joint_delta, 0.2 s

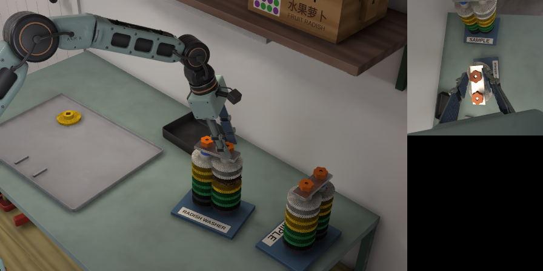R joints -4 45 -25 73 12 49 47, 690 -166 240, 25 -20 -95, -89 -43 -15, 42. Torso joints 424. Base. Camera -165 -939 1116, 57 57 -59, 71 -70 0

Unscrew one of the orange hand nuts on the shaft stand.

R456533435464516543702500 B500500500
